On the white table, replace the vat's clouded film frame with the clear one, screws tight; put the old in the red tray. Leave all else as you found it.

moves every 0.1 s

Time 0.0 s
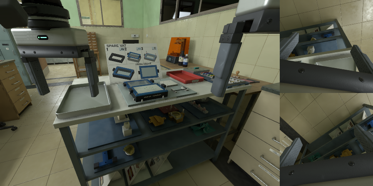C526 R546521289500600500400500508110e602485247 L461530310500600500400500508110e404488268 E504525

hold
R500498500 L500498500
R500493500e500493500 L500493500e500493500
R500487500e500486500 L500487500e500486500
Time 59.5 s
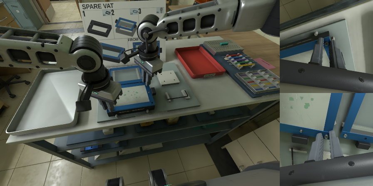C551 R509591337500600500444500583014e574516312 L474591305500600500407500537014e406519286 E490550

R500500500500561500500 L500500500500560500500e499501500
R500500500501560500500 L500500500500560500500
R500499500501560500500e497492499 L500500500500560500500
R500500500500560500500 L500500500500561500500
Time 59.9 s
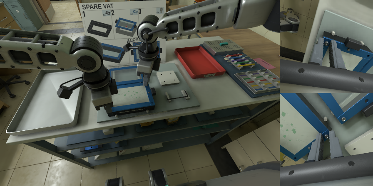C551 R509591337500600500540500592014e573514312 L474591305500600499482500598014e406520286 E490550

R500500500500561500500 L500500500501561500500e500500500
R500500500500561500500 L500500500501560500500
R500500500500560500500 L500500500500560500500
R500500500500560500500e496491498 L500501500500561500500e500502501
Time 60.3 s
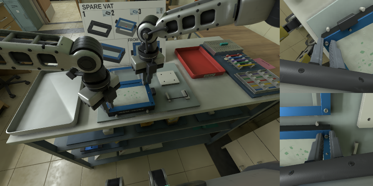C551 R509591337500600500597500526014e572512311 L474591305500600500566500575014e406521286 E490550

R500500500500560500500 L500500500500561500500
R500500499500561500500 L500499500500560500500
R500500500500561500500 L500500500500560500500e500501500
R500500500500560500500e494490498 L500500500500560500500
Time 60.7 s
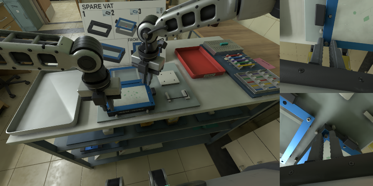C551 R509591337500600500586500449014e570508311 L474591305500600500600500507014e406522286 E490550

R500500500500560500500 L500500500500561500500
R500499500500552500486 L500500500500553500486
R500500500500511500500 L500500500500511500500
R500500500500466500500 L500500500500465500500e501497500
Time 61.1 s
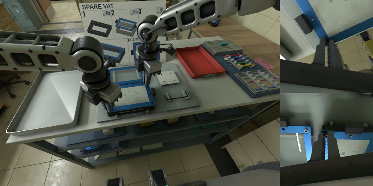C551 R509591337500600500550500413007e569505310 L474591305499600500590501456007e406523287 E490550

R500500500500444500500 L500500500500443500500
R500500500500439500500e504508502 L500500500500440500500
R500500500500439500500 L500500500500440500500
R500500500500440500500 L500500500500439500500e501496500
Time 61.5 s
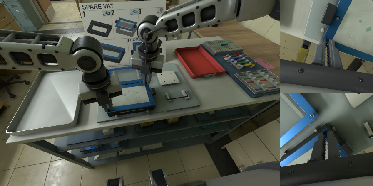C551 R509591337500600500599500485007e571509311 L474591305500600500590500543007e406522286 E490550

R500500500500440500500 L500500500500439500500
R499500500500439500500 L500500500500440500500
R499500500500439500500 L500500500500440500500
R499500500500440500500e502505501 L500500500500440500500e501497500
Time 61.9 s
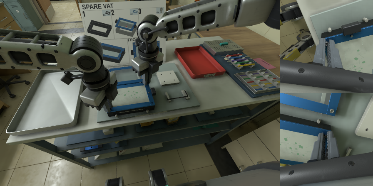C551 R509591337501600500581499559007e572513311 L474591305500600500534500594007e406521286 E490550

R499500500500440501500 L500500500500439500500
R499500500499439501500 L500500500500439500500
R499500500499439500500 L500500500500440500500e501497500
R499500500500440500500 L500500500500440500500
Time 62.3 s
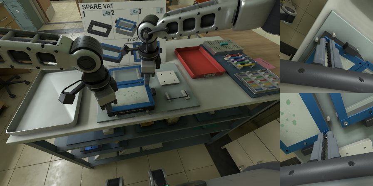C551 R509591337501600500493500600007e573515312 L474591305500600500438500579007e406520286 E490550

R499500500500440501500e502503500 L500500500500439500500
R499500500500439501500 L500500500500439500500
R499500500500439500500 L500500500500440500500e501495500
R499500499500440500500 L500500500500440500500
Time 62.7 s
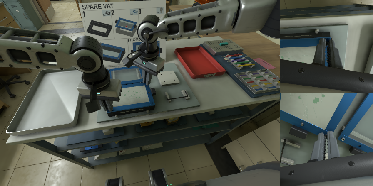C551 R509591338500600501417500556007e574517312 L474591305500600500400500501007e406519286 E490550

R499500499499440500500 L500500500500440500500
R499500499499440500500 L500500500500439500500e501497500
R499500499500439500500 L500500500500439500500
R499500499500439500500e500502500 L500500500500440500500e501496500
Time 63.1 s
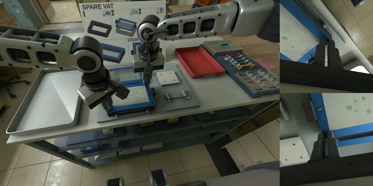C551 R509591338500600501402500482007e575520312 L474591305500600500429500430007e407517286 E490550

R499500499499440500500 L500500500500440500500
R500500499499444500500 L500500500500443500500
R500500499500464500500 L500500500500464500500e499495499
L500500500500487500500
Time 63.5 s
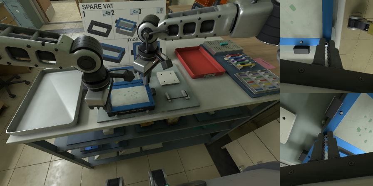C551 R509591337500600500442500419007e575521312 L474591305500600500497500400007e407516286 E490550

R500500499500498500500
hold
R500500500499504500510 L500500500500504500510
R500500500499525500507 L500500500500525500507
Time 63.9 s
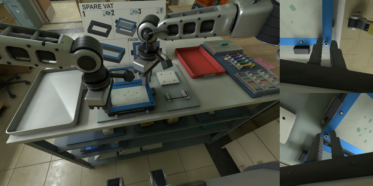C551 R509591337500600500441500419017e575521312 L474591305500600500496500400017e407516286 E490550

R500500500500548500500e498496500 L500500500500548500500
R500500500500559500500 L500500500500558500500
R500500500500560500500 L500500500500560500500e499503500
R500500500500560500500 L500500500500561500500
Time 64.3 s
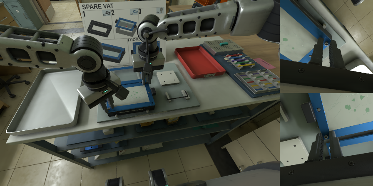C551 R509591337500600500400500496014e575520312 L474591305500600500419500441014e407517286 E490550

R500500500500561500500e499492499 L500500500500561500500
R500500500500561500500 L499500500500560500500
R500500500500560500500 L499500500500560500500e500502500
R500500500500560500500 L500501500500560500500
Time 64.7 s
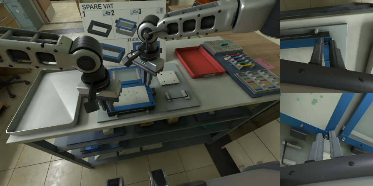C551 R509591337500600500427500568014e574517312 L473591305500600500401500515014e406519286 E490550

R500499500500560500500 L501500500500561500500e499501500
R500500500500561500500 L500500500500561500500
R500500500500561500500 L500500500500560500500
R500500500500560500500e497492499 L500500500500560500500e500501500
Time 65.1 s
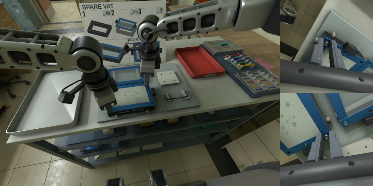C551 R509591337500600500519500598014e574516312 L474591305500600500460500592014e406520286 E490550

R500500500500560500500 L500500500500561500500
R500500499500561500500 L500500500500561500500
R500500500500561500500 L500500500500560500500e500501500
R500500500500560499500 L500500500500560500500
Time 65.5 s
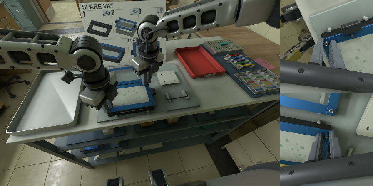C551 R509591337500600500589500546014e573512311 L474591305500600500547500588014e406521286 E490550

R500500500500560499500 L500500500501560500500
R500500500500560500500e495490498 L500500500500560500500e499501501
R500500500500561500500 L500500500500561500500
R500500500500561500500 L500500500500561500500
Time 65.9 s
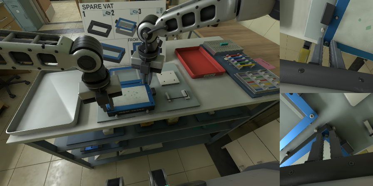C551 R509591337500600500591500459014e570509311 L474591305500600500598500518014e406522286 E490550

R500500500500560500500 L500500500500560500500e500499500
R500500500500560500500 L500500500500560500500
R500499500500552500486 L500500500500553500486
R500500500500511500500 L500500500500511500500
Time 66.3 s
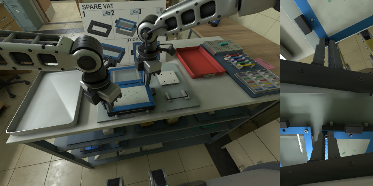C551 R509591337500600500538500407007e569505310 L474591305499600500583500444007e406522286 E490550

R500500500500466500500 L500500500500466500500e500499500
R500500500500444500500 L500500500500444500500
R500500500500439500500e503507502 L500500500500439500500e500497499
R500500500500439500500 L500500500500439500500
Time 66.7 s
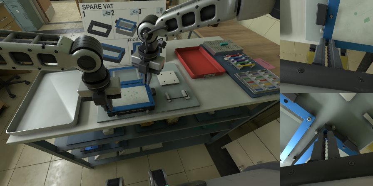C551 R509591337500600500593500463007e570508311 L474591305500600500598500522007e406522286 E490550

R499500500500440500500 L500500500500440500500
R499500500500440500500 L500500500500440500500e501497500
R499500500500439500500 L500500500500439500500
R499500500500439501500 L500500500500439500500
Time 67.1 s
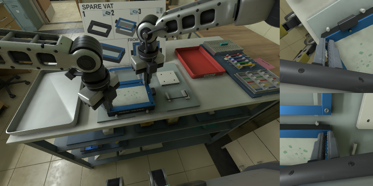C551 R509591337501600500587499550007e572512311 L474591305500600500544500590007e406521286 E490550

R499500500500440501500 L500500500500440500500e501497500
R499500500500440500500e501505501 L500500500500440500500
R499500500500439500500 L500500500500439500500
R499500500499439500500 L500500500500439500500
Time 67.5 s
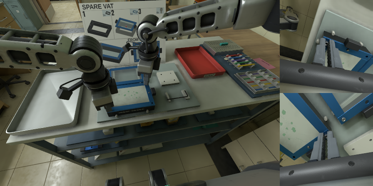C551 R509591337501600500515499599007e573515312 L474591305500600500457500590007e406520286 E490550

R499500500499440501500 L500500500499440500500e501497500
R499500500500440501500e503504500 L500500500499440500500
R499500500500439501500 L500500500500439500500
R499500500500439500500 L500500500500439500500
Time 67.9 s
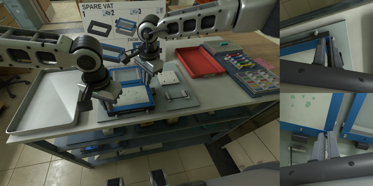C551 R509591337500600500432500573007e574517312 L474591305500600500403500523007e406519286 E490550

R499500500500440500500 L500500500500440500500e501497500
R499500500500440500500 L500500500500440500500
R499500500500440500500e501502500 L500500500500440500500
R499500500499439500500 L500500500500439500500
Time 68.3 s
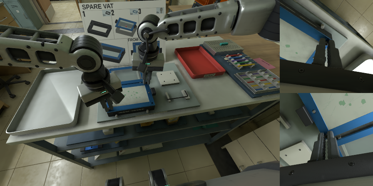C551 R509591337500600500400500504007e575519312 L474591305500600500415500447007e406518286 E490550

R499499500499439500500 L500500500500439500500e502494500
R500498500500440500500 L500498500500440500500
R500496500500444500500 L500496500500444500500
R500497500500464500500 L500496500500464500500
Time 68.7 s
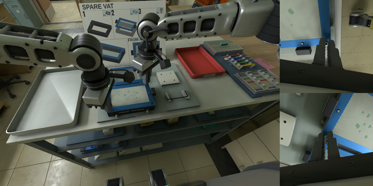C551 R509590337500600500438500421007e575521312 L474590305500600500493500400007e407516286 E490550

R500499500
R500500500500498500500 L500500500500498500500
hold
hold
R500496500500505500500 L499494501500505500500
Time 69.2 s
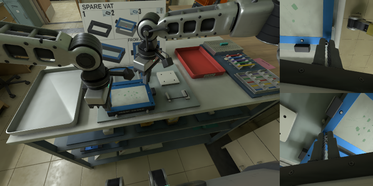C551 R509590338500600500442500418007e575521312 L474590305500600500498500400007e407515286 E490550

R500491503500510500500 L499488503500509500500
R498490514500514500500 L497486515500510500500
R495493528500516500500 L495489528500510500500
R492497541500517500500e476500505 L493496541500508500500e508501505
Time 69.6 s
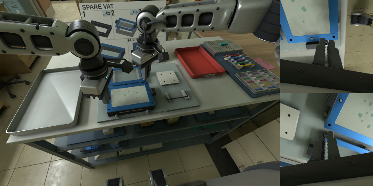C551 R508586344500600500428500431007e572520313 L473585312500600500484500401007e407514286 E490550

R491501549500519500500 L492501548500507500500
R491503551501523500500 L492505550501508500500
R492505549501526500500 L492508548501510500500
R493507542501526500500 L493511541501509500500
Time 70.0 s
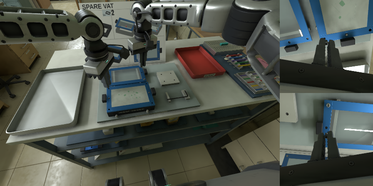C551 R505587365500600499409499458007e557523315 L469586332500600499472500404007e413518290 E490550

R494510534501524500500 L494513534501505500500
R496513522501516500500 L496514522501503500500
R498514510501507499500 L498514509
R500510503 L500510501e502501501
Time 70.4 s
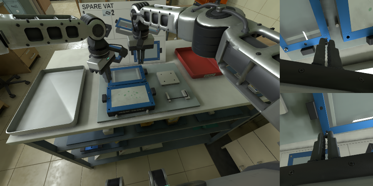C551 R503592374500600499402500481007e542530314 L468592342500600500466500406007e417523292 E490550

R500504500501500500500 L501504500
hold
hold
R500500500
hold
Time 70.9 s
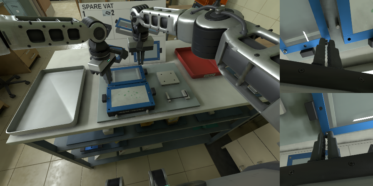C551 R503593374500600500402500481007e543530315 L468593342500600500466500406007e417523293 E490550

R500501500 L500501500
R500503500 L500503501
R500504500 L500504501
R501505500 L500505500
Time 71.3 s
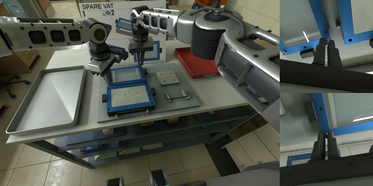C551 R503594374500600500402500481007e543531314 L468594342500600500466500406007e418523293 E490550

R500505500 L500505500
R500505500 L500507500
R500500500 L500500500
hold
